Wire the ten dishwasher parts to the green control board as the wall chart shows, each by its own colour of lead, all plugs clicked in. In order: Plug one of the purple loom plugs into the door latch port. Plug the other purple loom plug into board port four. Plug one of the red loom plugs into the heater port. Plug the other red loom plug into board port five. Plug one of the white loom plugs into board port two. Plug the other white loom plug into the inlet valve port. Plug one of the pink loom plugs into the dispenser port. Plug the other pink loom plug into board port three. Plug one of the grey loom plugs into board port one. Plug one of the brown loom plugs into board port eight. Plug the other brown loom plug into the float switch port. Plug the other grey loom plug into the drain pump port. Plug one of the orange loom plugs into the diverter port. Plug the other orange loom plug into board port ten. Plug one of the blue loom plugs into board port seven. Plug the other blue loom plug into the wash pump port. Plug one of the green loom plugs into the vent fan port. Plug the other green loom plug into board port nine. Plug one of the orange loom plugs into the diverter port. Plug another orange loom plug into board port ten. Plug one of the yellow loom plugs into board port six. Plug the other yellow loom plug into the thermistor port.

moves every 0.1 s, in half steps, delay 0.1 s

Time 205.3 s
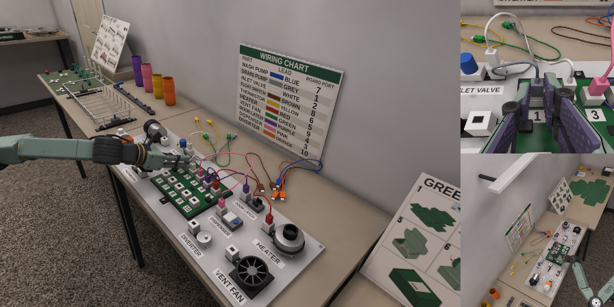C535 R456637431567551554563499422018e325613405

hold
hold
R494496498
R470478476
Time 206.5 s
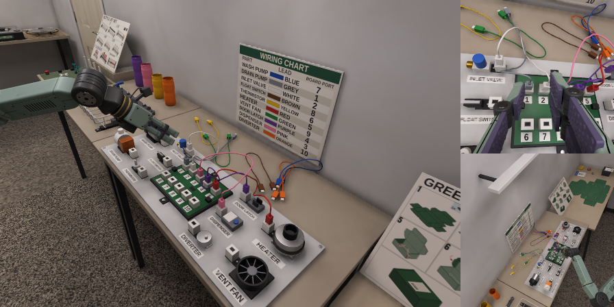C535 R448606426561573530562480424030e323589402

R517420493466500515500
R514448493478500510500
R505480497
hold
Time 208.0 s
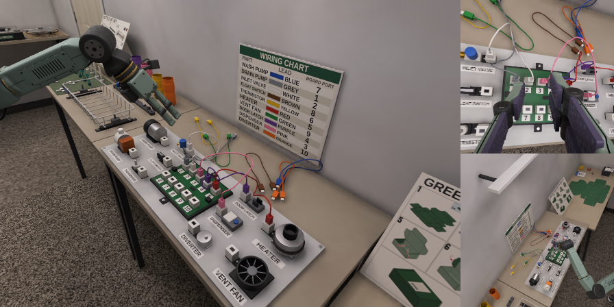C535 R451592426555582515564470429030e337579404

B532481500
R506504500499500502500 B543474500
B550469500
B552469501
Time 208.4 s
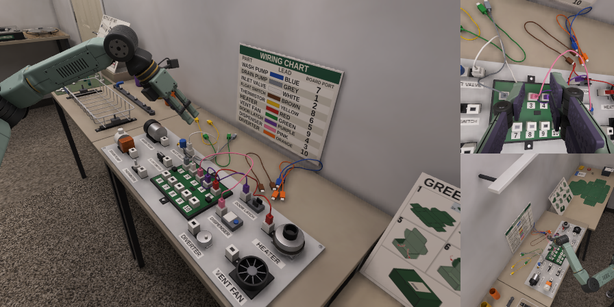C535 R467593428555582514564470429030e349579406

B551470501
B545473501
B534479500
B522487500
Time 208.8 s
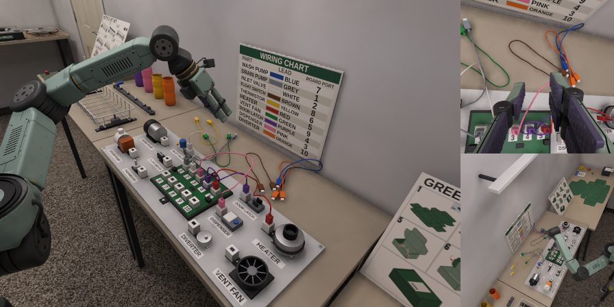C535 R490593433554583514564470429030e372579411

hold
hold
hold
hold
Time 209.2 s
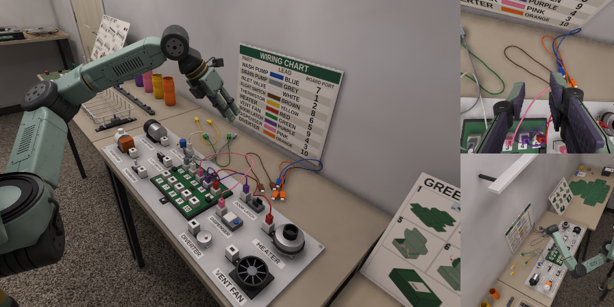C535 R493593434555582515564470429030e379579412

hold
hold
hold
R529492483486500507500
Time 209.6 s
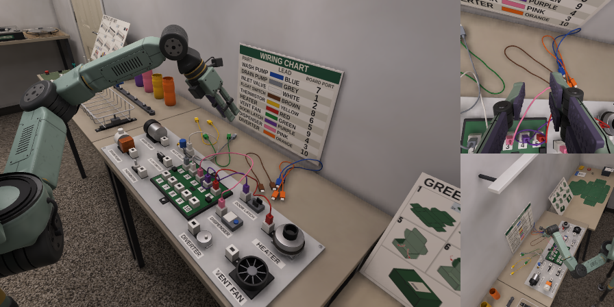C535 R493593434555582515564470429030e379579412

R557484462471500515500
R576486450464500519500
R576496450465498522500
R569518454467498522500
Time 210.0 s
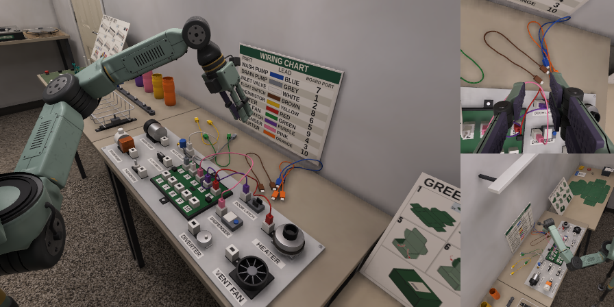C535 R505590427546589498567464436030e393575413

R563538459467498522500
R545564473467496522500
R528580487466496523500
R517588496468498525500
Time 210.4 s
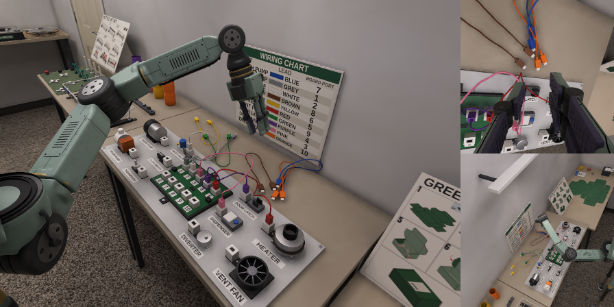C535 R516600420532592477575461446030e414576412

R517590496469498526500
R515590495472498526500
R515592495472498526500
R514596496476498524500
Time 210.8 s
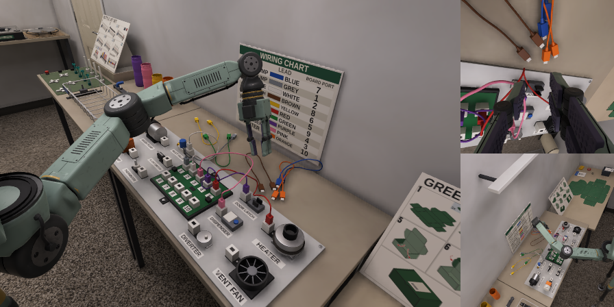C535 R519618419515589457582464456030e427586412

R514596493479494524500
R508564497486470531500
R504524498493442539500
R500500500497428543500
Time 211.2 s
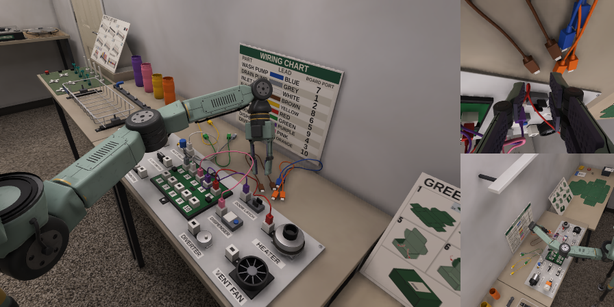C535 R522634418505584446593477473030e439596410

R500498500497428543500
R500500503496454529500
R500498500498482511500
hold
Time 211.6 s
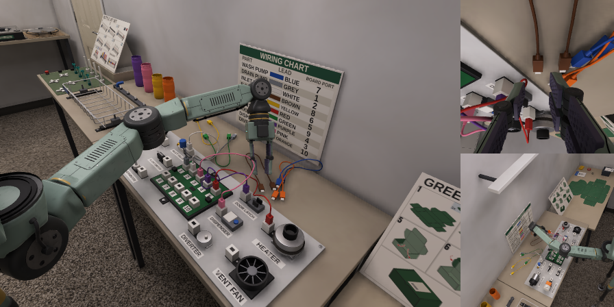C535 R522634418506584446599501513030e438594410

hold
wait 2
R498500499
R498498499
hold
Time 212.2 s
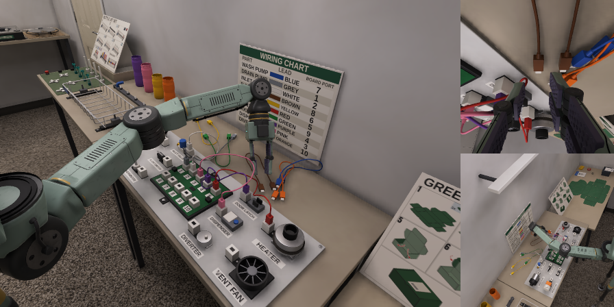C535 R521633418506584446599501513030e438594410

hold
hold
R503532497508502499500
R502562494517502499500
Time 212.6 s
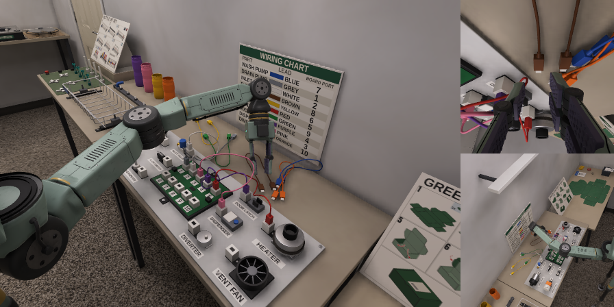C535 R521633418507584446599501513030e438594410

R502566494514500499500
R500542500
R502518501
R499508502
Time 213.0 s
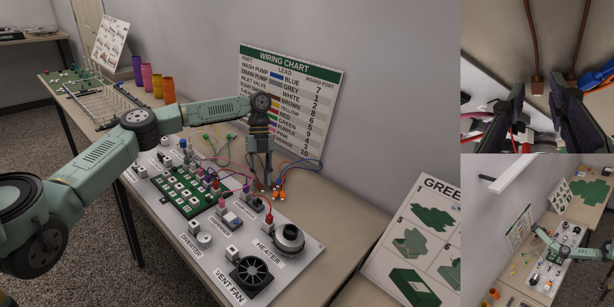C535 R522645417507588453599499513030e434597412

hold
R500500500500500500470
hold
hold
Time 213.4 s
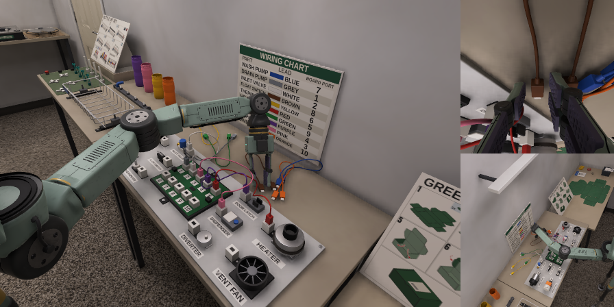C535 R522645417507588453599499513023e434597412

hold
hold
hold
R500494500502500501500
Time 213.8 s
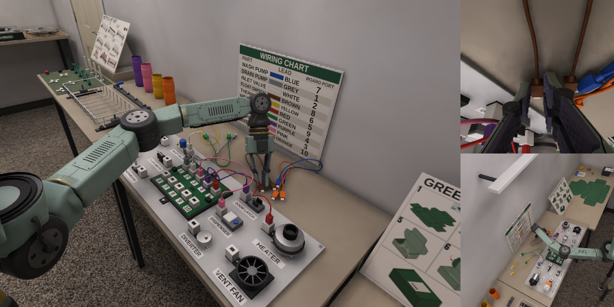C535 R522645417507588453599499513015e434597412

R498460499514500502500
R500430497524500503500
R501440496520500502500
R500476497
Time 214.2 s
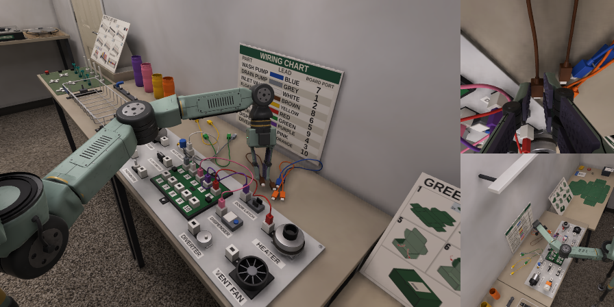C535 R522636417506593463599499513015e433591411

hold
hold
hold
R498478499509508489500
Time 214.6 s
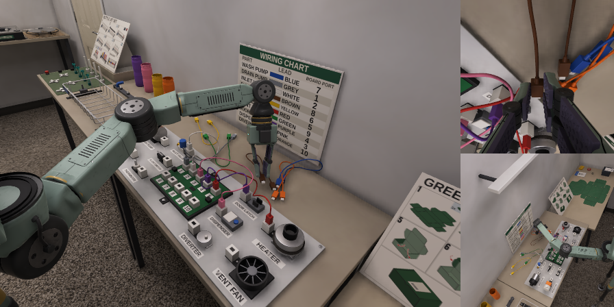C535 R522635416505593464599499513015e433589411

R496456499518514479500
R491440498524518473500
R493440496522518474500
R494444498523518477500
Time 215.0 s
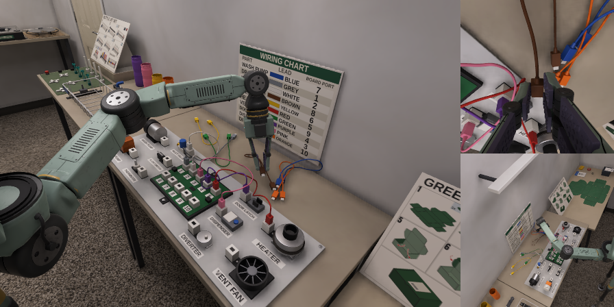C535 R521625416517596477598482500015e423582412

R494444498525516477500
R494444498525516477500
R494446498527518478500
R494446498526518480500e463492502
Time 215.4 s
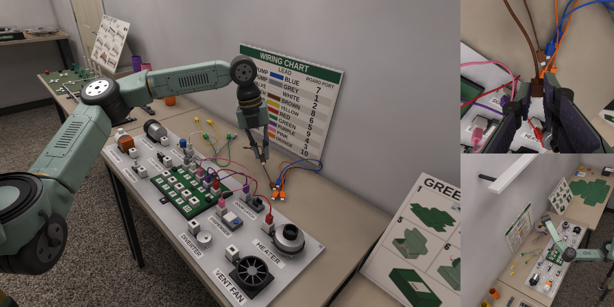C535 R520614416529595490594470486015e415576412

R493444496527518481500e463502505
R493444496529516483500e468498503
R494446498530516484500e467486498
R494448498530516484500e469492499
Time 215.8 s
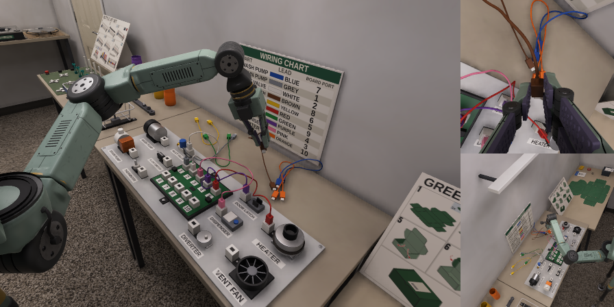C535 R518603415541591505587463468015e408575413

R491452498532516485500e473504503
R484466500532514485500e462508504
R477482501530512487500e453506502
R483494501521508492500
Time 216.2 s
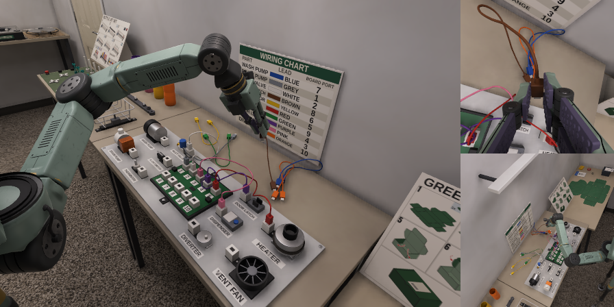C535 R516595415551583520579463450015e401574413

hold
hold
hold
hold
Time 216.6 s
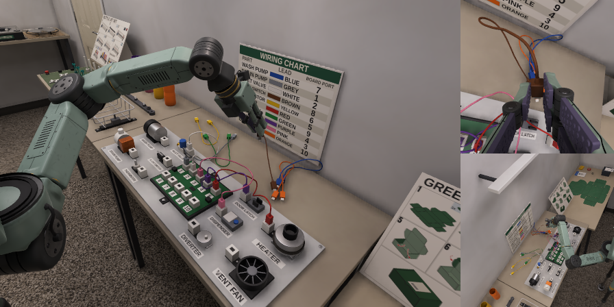C535 R514594415554581524577465446015e397575413

B499501500
B493504500
B483510500
B471517500
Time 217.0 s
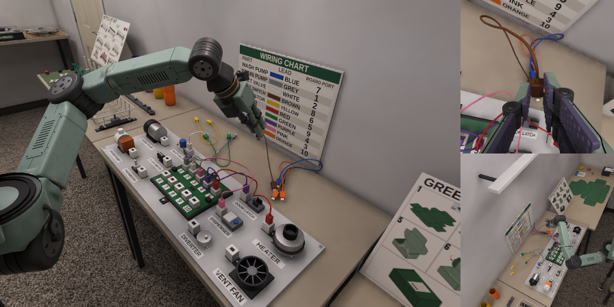C535 R512595414553581524577465446015e394574412

B460524500
B451529500
B446532499
B444533499
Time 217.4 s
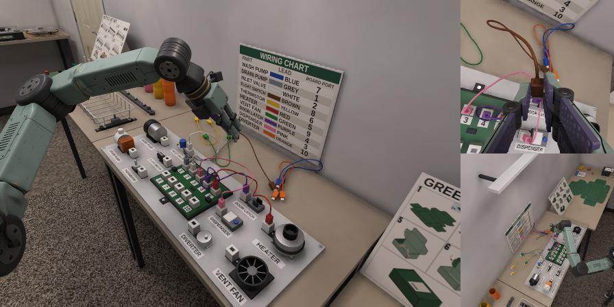C535 R493594411554581524577465446015e379574409

B444533500
B448531500
B454528500
B463522500
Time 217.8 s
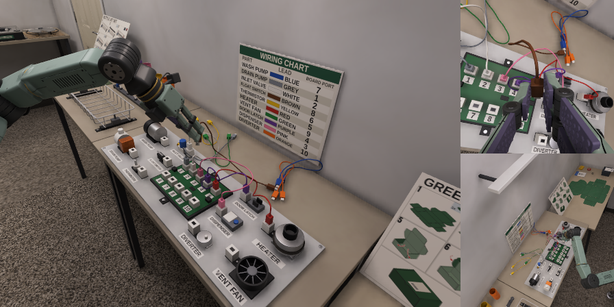C535 R465594405554581524576465446015e348575403

B473516500
B487508500
hold
hold
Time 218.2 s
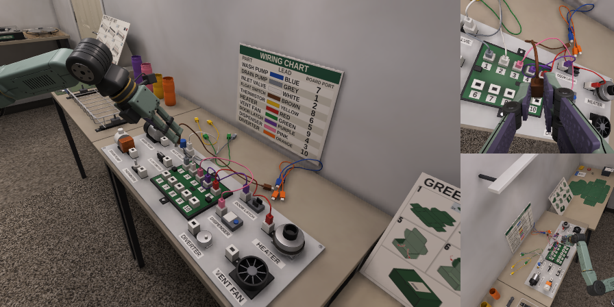C535 R457594403554581524576465446015e339575402

hold
hold
hold
hold
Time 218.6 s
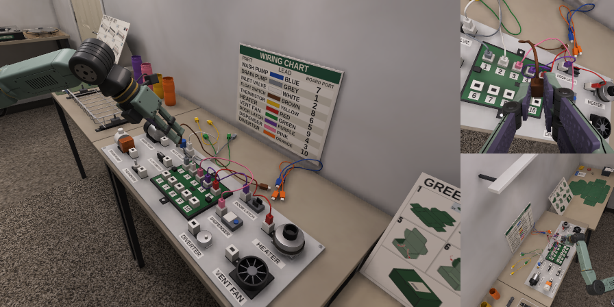C535 R457594404554581524577465446015e340574402

hold
hold
hold
R497524500514504496500
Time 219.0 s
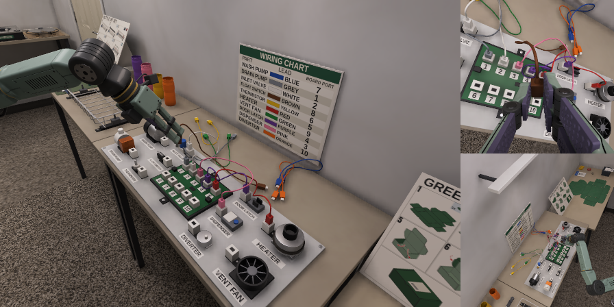C535 R457594404554581524577465446015e340575402

R492546501528510493500
R489560498536512489500
R491558498536512489500
R495558496536512492500
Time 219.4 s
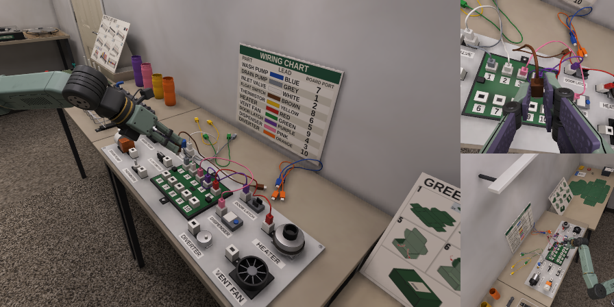C535 R456605403561570537570474434015e332578403

R494560498536510492500
R493560496538508493500
R493562496537508495500
R494572498535508496500
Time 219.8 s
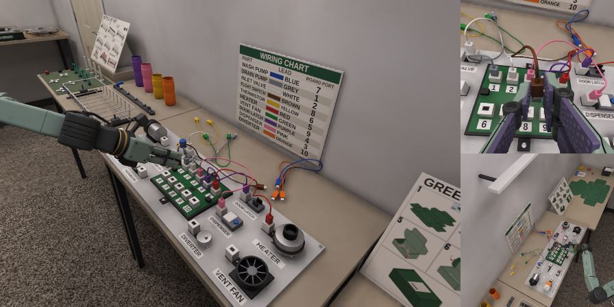C535 R455616403566558548565488425015e329581403

R494576500530506497500
R496556499520502496500
R498520499507500498500
hold
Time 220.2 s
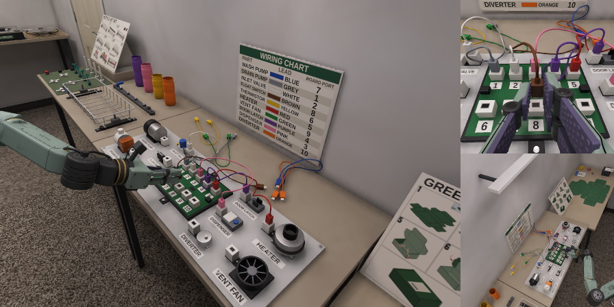C535 R454628403569547555563500422015e330590405

hold
R500500500
hold
hold
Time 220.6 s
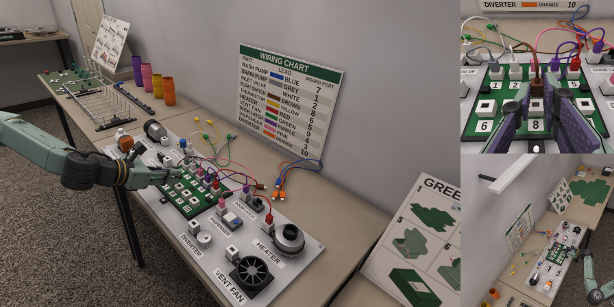C535 R454628402569547555563500422015e330590405

R502500501
hold
hold
hold
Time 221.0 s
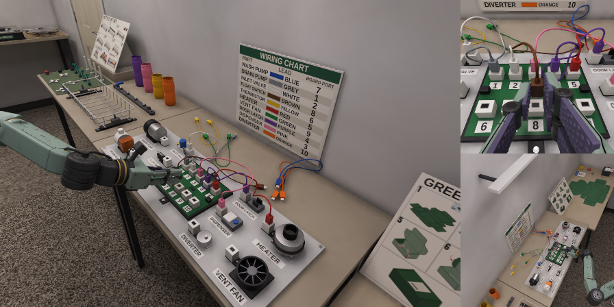C535 R454628403569547555563500422015e330590405

R497514500
R496526502502502501500e496510502
R497526503e496510502
R499518502e503508500
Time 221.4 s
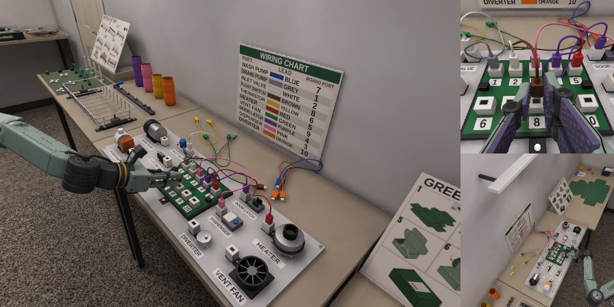C535 R453632403569547555562501422015e329591406

R500514500e502508501
R501510498
R500512500
R500516500499500502500
